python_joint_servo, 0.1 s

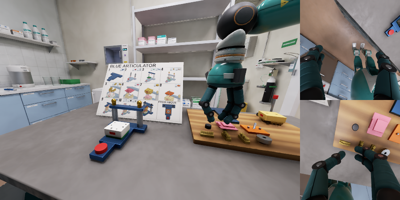R joints 79 96 -68 127 -84 78 -19, 358 -328 86, 0 0 -100, -34 -94 0, 22, tips 0 -20 145, 12 19 147, -12 19 147. L joints 104 78 -66 115 -69 98 -27, 398 227 232, 0 0 -100, 0 -100 0, 126, tips 0 75 145, 12 -74 147, -12 -74 147. Torso joints 467. Base. Head -24 14. Camera 193 -38 206, 88 -39 -25, -41 -91 0
right.servo_j([1.372, 1.668, -1.195, 2.223, -1.462, 1.369, -0.340])
right.gripper.move(0.022)
right.move_thumb(0.000, -0.020, 0.145)
right.move_index(0.012, 0.019, 0.147)
right.move_middle(-0.012, 0.019, 0.147)
left.servo_j([1.817, 1.367, -1.154, 2.011, -1.202, 1.707, -0.472])
left.gripper.move(0.126)
left.move_thumb(0.000, 0.075, 0.145)
left.move_index(0.012, -0.074, 0.147)
left.move_middle(-0.012, -0.074, 0.147)
torso.move(0.467)
base.move(0.000, 0.000, 0.000)
head.move(-0.419, 0.250)

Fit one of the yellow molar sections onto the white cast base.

right.servo_j([1.326, 1.740, -1.202, 2.236, -1.465, 1.323, -0.143])
right.gripper.move(0.023)
right.move_thumb(0.000, -0.021, 0.146)
